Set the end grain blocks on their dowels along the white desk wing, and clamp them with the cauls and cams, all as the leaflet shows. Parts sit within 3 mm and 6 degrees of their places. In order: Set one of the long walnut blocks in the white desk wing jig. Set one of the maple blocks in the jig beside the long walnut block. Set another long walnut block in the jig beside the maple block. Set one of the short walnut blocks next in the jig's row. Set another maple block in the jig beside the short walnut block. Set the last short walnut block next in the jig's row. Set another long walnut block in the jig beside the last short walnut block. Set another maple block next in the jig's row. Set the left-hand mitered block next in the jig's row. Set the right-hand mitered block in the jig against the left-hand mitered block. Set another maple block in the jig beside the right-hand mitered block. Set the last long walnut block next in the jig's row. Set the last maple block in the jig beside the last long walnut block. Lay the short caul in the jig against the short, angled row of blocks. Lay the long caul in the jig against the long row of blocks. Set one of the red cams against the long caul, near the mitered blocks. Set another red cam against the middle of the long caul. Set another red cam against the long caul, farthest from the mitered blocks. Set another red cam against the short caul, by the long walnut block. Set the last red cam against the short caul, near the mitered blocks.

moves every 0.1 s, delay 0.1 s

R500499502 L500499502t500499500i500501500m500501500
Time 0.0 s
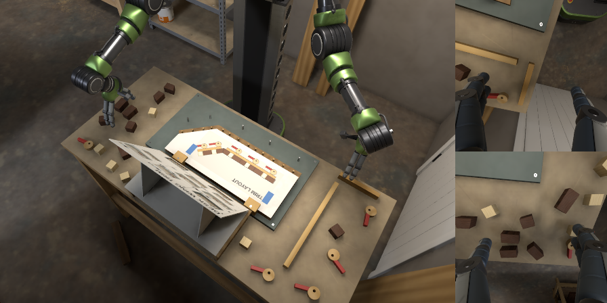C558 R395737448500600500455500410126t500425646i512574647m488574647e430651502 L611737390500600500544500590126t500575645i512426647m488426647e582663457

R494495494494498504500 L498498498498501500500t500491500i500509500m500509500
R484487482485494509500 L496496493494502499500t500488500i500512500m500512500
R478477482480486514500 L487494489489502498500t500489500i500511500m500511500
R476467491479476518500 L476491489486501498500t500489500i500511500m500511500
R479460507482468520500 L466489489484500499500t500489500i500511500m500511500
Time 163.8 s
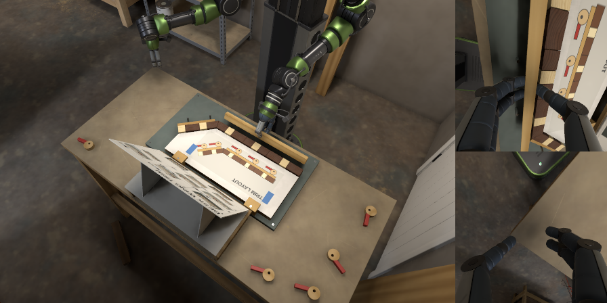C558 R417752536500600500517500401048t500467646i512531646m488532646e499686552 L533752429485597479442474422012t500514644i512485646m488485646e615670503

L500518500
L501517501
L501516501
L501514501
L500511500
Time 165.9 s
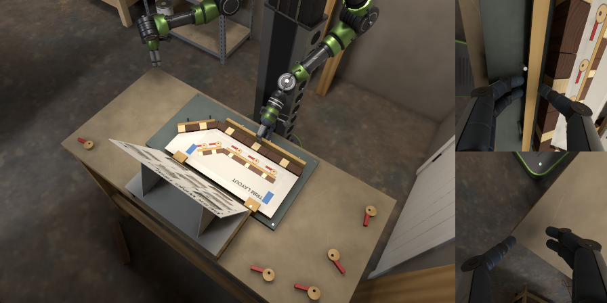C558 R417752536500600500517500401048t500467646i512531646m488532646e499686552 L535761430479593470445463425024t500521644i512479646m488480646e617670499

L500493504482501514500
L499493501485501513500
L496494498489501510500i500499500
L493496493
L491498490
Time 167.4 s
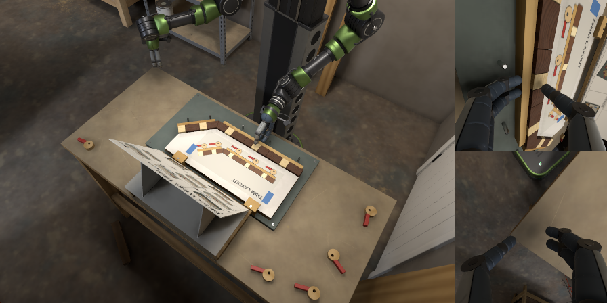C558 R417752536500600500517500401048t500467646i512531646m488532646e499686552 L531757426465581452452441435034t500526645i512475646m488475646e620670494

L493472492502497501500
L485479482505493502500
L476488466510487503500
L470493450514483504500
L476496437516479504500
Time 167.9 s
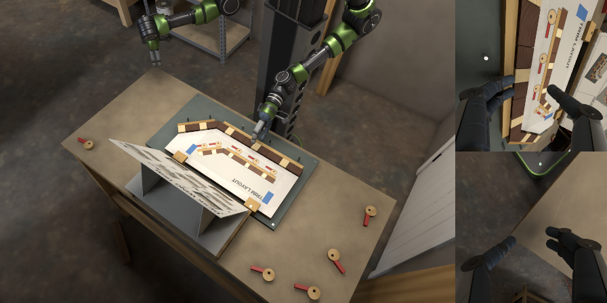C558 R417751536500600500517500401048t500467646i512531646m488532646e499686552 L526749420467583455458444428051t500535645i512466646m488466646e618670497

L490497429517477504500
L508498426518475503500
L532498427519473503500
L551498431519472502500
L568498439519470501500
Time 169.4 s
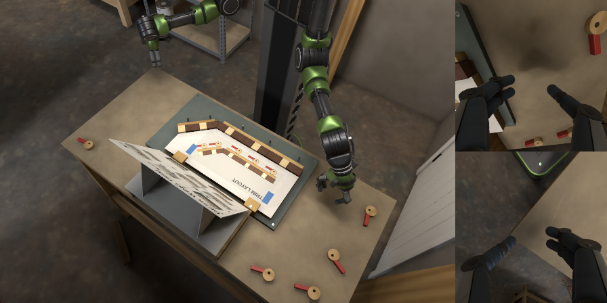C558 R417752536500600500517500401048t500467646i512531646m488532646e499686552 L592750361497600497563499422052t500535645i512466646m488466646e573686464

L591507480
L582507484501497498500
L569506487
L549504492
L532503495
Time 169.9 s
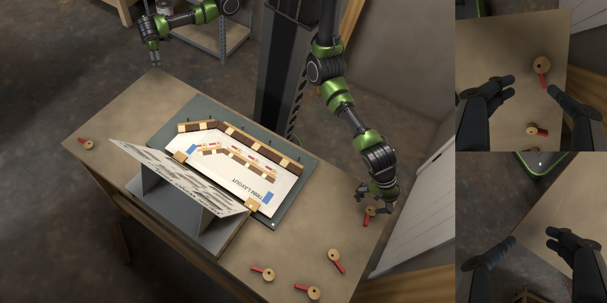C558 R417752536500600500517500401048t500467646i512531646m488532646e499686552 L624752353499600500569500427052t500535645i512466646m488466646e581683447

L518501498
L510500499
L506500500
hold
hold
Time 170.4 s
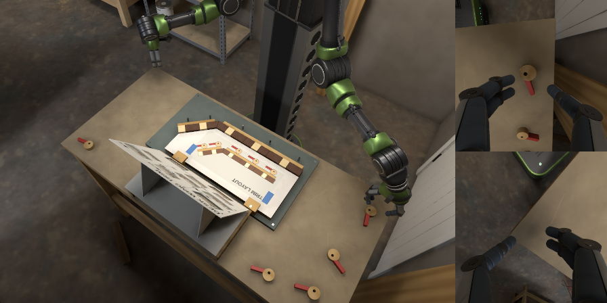C558 R417752536500600500517500401048t500467646i512531646m488532646e499686552 L630753352500600500569500427052t500535645i512466646m488466646e584681443

hold
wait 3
L500498502
hold
L500498503
hold
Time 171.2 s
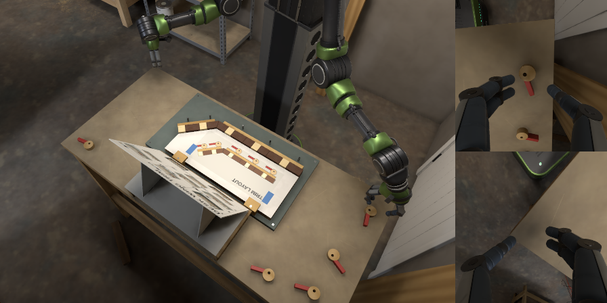C558 R417752536500600500517500401048t500467646i512531646m488532646e499686552 L630753352500600500569499427052t500535645i512466646m488466646e584681443

hold
hold
R496500498500497500500t500498500i500502500m500502500 L499502503
R489500493500492500500 L499506505
R473500482500480500500 L498517507500499500500
R456500470500467500500 L498527507
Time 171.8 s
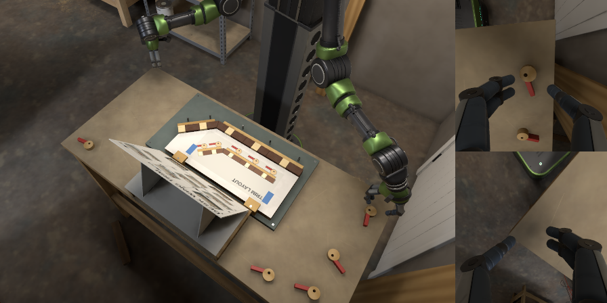C558 R416752535500600500519500402050t500466646i512532646m488533646e498686551 L630754353500600500569500427052t500535645i512466646m488466646e584682443

R439499458500455500500 L498536505
R429499451500447500500 L499538503
R423499447500443500500 L500531502
R422499446500441501500 L500521502t500496500i500504500m500504500
R424499447499440501500 L501511501t500488500i500512500m500512500
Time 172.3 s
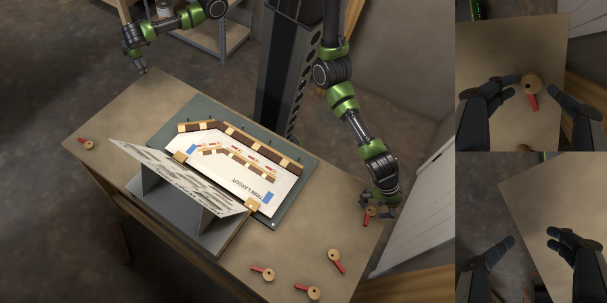C558 R395752520501600500568499426051t500465646i512533646m488533646e483685544 L630766354500600500569500428052t500535645i512466646m488466646e585681441

R429500451499440501500
R439500459499442501500 L500502502t500497500i500502500m500502500
R451501468499446502500 L500499502t500488496i500508498m500509498
R466501479498457502500 L500496502t500477491i500516495m500518494
R478501488498470502500 L500489501t500472487i500522492m500523491
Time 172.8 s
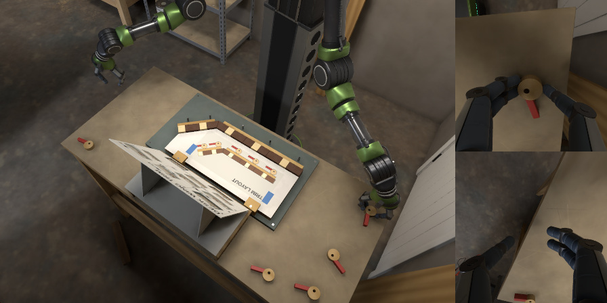C558 R369752502502600501600498495051t500465646i512533646m488533646e462679535 L630769354500600500569500428035t500526645i512474646m488474647e586680440

R489500494498483502500 L500475501m500524491
R496500498499491501500 L498462503500498501500t500474489i500523492m500525491
L489456509500492501500
L476459518500484501500i500524492m500526491
L456471531501472500500
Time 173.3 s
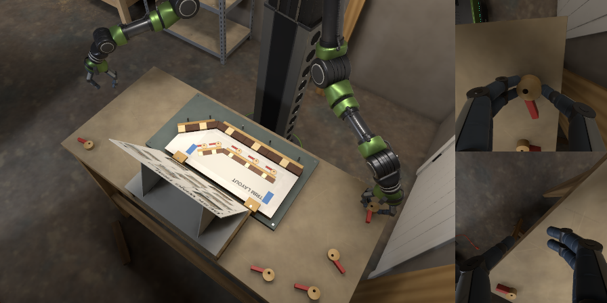C558 R363753498500600501598500522051t500465646i512533646m488533646e458677534 L629760355500600500571500429030t500522644i512475646m488475646e584682444

L440483541501461500500
L428492549500453500500
L423496553500448499500
L422498555500447499500
L421499556501446499500t500475490i500522492m500524491
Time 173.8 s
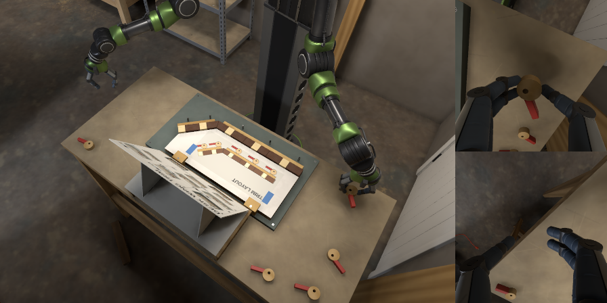C558 R363753498500600500597500522051t500465646i512533646m488533646e458677535 L607752369499600500595501470030t500523644i512476646m488475646e575686459

L421500556501446500500
L420500552500446501500
L416500535492450506500
L412500518485454511500
L404497508480453517500
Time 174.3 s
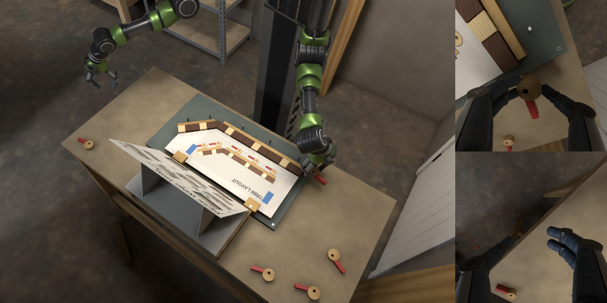C558 R363753498500600500597500522051t500465646i512533646m488533646e458677535 L576752388499600496592502539030t500523644i512476646m488475646e572686469

L398495510481448522500t500476490
L398494526490441524500
L402495546501437523500
L415497571515437516500
L429500591525441509500
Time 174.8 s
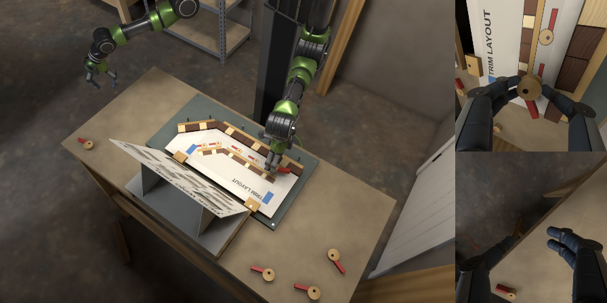C558 R363753498500600500597500522051t500465646i512533646m488533646e458677535 L538751394488595470543532584030t500523644i512476646m488475646e574686474

L446503598530447501500
R501499501 L460505594528453496500
L469505573522457496500
L474503551514460498500
L481501529507469500500
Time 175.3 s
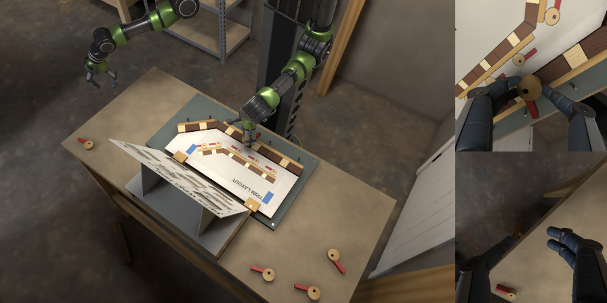C558 R363753498500600500597500522051t500465645i512533646m488533646e458677535 L517752427499600494475506597030t500523644i512476646m488475646e579686478

L487501516503479501500
L494501507502488501500
hold
hold
hold
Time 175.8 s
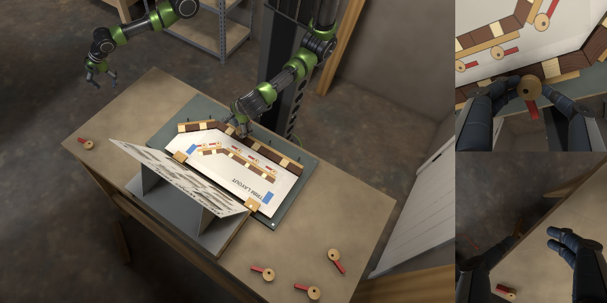C558 R363753498500600500597500522051t500465646i512533646m488533646e458677535 L511752435501600500448500586030t500523644i512476646m488475646e582686480

L501499501500500501500
hold
hold
hold
B501495507
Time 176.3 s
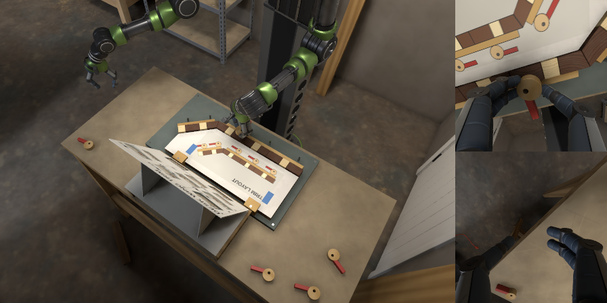C558 R363753498500600500597500522051t500465646i512533646m488533646e458677535 L511752435500600500448500585030t500523644i512476646m488475646e582685480

B502487519
B504476535
B507467548
B509458560
Lt500477491 B511453569
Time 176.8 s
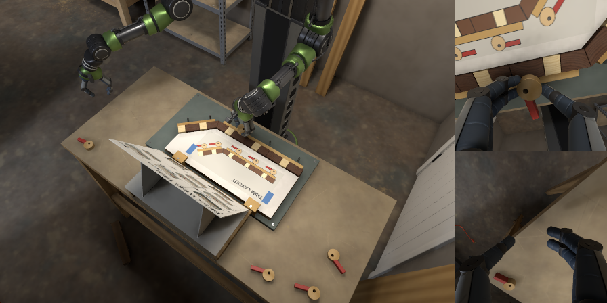C558 R359752484500600500594500533051t500465646i512533646m488533646e450677531 L513752437499600501439499579030t500523644i512476646m488475646e579685488

B512449575
L500500500 B512448577
B511449575
B511452570
B510457563
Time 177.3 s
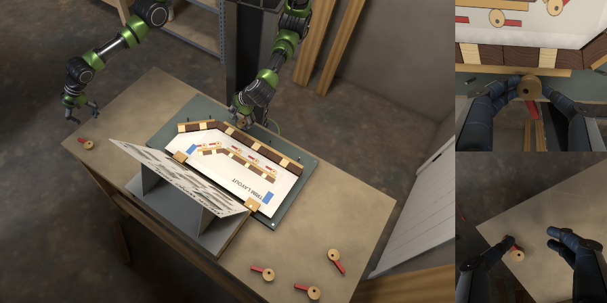C558 R352753449500600500582500557051t500465646i512533646m488533646e429677519 L513752444500600500420500560031t500523644i512476646m488475646e564685510

B508465552
B505474539
L503500500500500500500 B503484524
hold
hold
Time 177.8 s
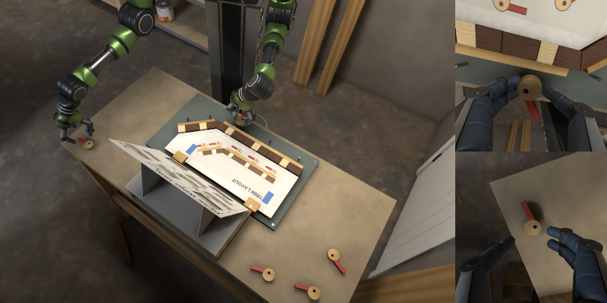C558 R353753428500600501573499568051t500465646i512533646m488533646e417677508 L512752448500600500412500548031t500523644i512476646m488475646e552685522

hold
hold
hold
hold
hold
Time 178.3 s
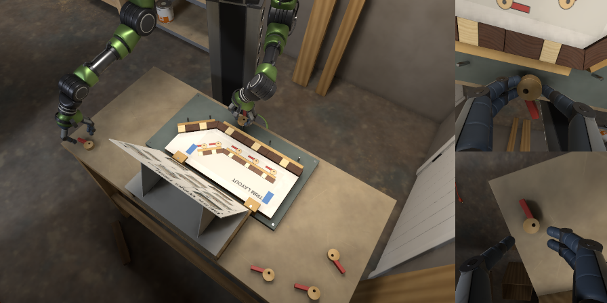C558 R354753429500600500573500568051t500465646i512533646m488533646e417677507 L513752447500600500412500548031t500523644i512476646m488475646e552685522

hold
hold
hold
hold
hold
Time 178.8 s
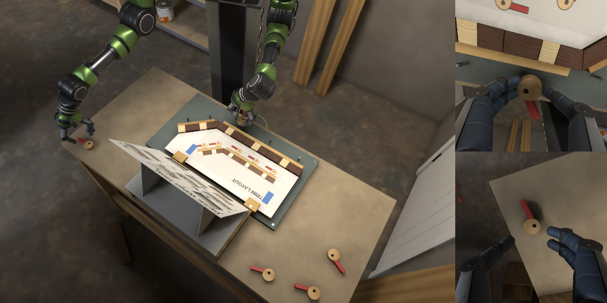C558 R353753429500600500573500568051t500465646i512533646m488533646e417677507 L513752448500600500412500548031t500523644i512476646m488475646e552685522

hold
hold
hold
R501501501 L501503501498501499500
R501506501 L501506501495503498500
R501517501500499500500 L500510501
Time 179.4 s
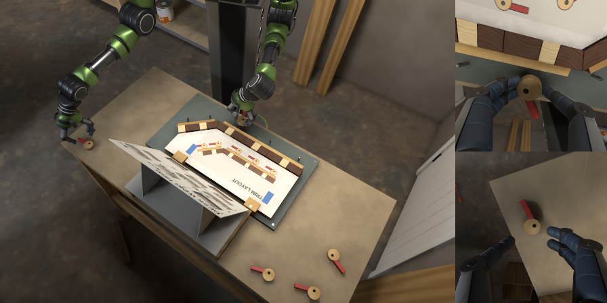C558 R353753429500600500573500568051t500465646i512533646m488533646e417677507 L513753447500600499412500548031t500523644i512476646m488475646e552685522

R501527501 L500511501
R500535501 L500511501
R500537501 L501509501
R501531501 L501507500
R501521501499500501500t500504500i500496500m500496500 L501505500
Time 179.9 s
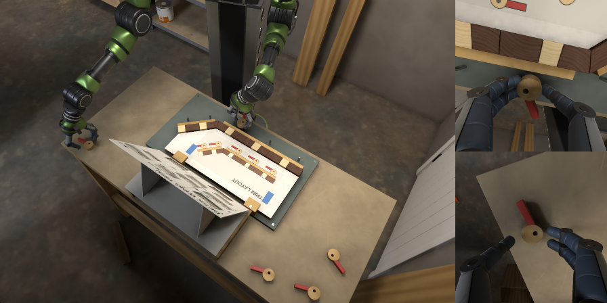C558 R353764429500600501573499569051t500465646i512533646m488533646e415675504 L513757447502600496413503550031t500523644i512476646m488475646e552685522

Rt500512500i500489500m500489500 L501505501t500477492i500523491m500525490
R501505501t500512500i500489500m500489500 L501505501
Rt500504499i500497500m500497500 L501505501
Rt500512496i500491498m500491498 L501505501i500521492m500523491
Rt500522491i500483495m500483495 L500504501
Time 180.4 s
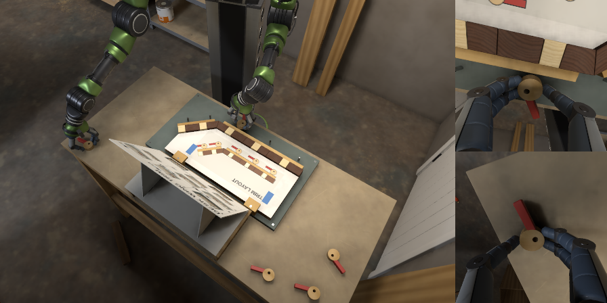C558 R353769429500600500573500569035t500473645i512525646m488526646e413673502 L513759447502600496413503550031t500524645i512477645m488476645e552685522

Rt500528488i500478493m500478493 L500503501
Ri500478492m500478492
Rt500527489i500477492m500477492
Rm500476492
hold
Lt500476491i500520493m500522492
hold
R501498501
R501495501 L500503501
R501489501t500525490m500477492 L500506501
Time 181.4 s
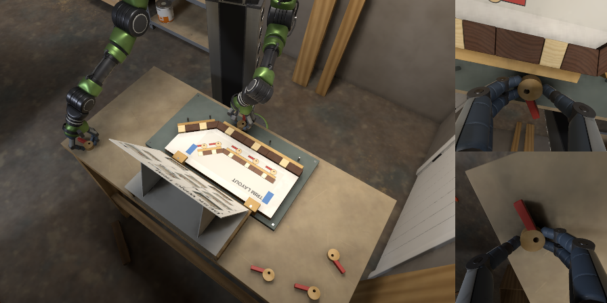C558 R353769429500600500573500569030t500477644i512524646m488525646e413673502 L513760447502600496413503550031t500524645i512477645m488476645e552685522

R501475501 L500510501
R503462502 L500513500t500482494i500515495m500517495
R514456504500498500500 L500511501t500494499i500505499m500506499
R530459507500497500500 Lt500501500i500499500m500499500
R552471512500494500500 L501502500503500505500t500502500i500498500m500498500
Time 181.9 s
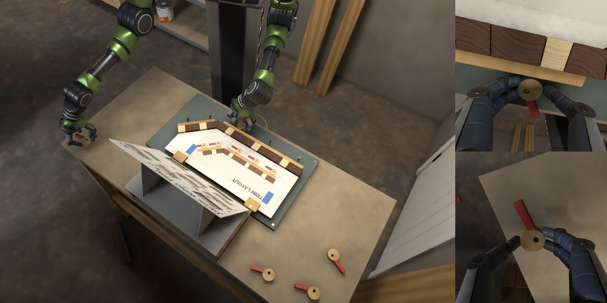C558 R354760429499600500573501569030t500477644i512524646m488525646e417676507 L513763447502600496413503550031t500524645i512476645m488475646e552686521

R572482516500493499500 L503498500506500510500t500503500i500498500m500498500
R586492519500492499500 L507494500512500519500t500504500i500497500m500497500
R592496520500491499500 L512491502516500525500t500508500i500492500m500493500
R591499520500490500500 L517491506516500526500
R585499519500490500500 L521492510514500522500
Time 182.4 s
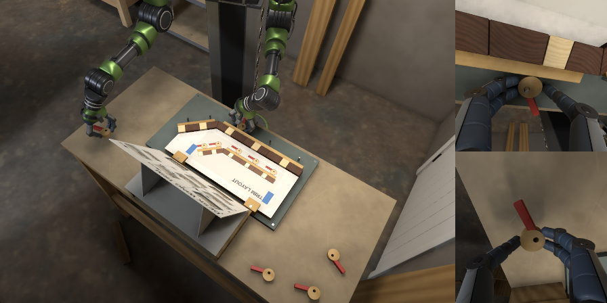C558 R379752434500600499566501575030t500477644i512524646m488525646e433684522 L514763448487599506414485549041t500530645i512472646m488471646e550686518

R571500516501491500500 L520494517509500514500i500498500
R556500513500492499500 L516496523i500499501
R537500509500494499500 L508498530502500503500
R523500507500495499500 L500499533
L491500533
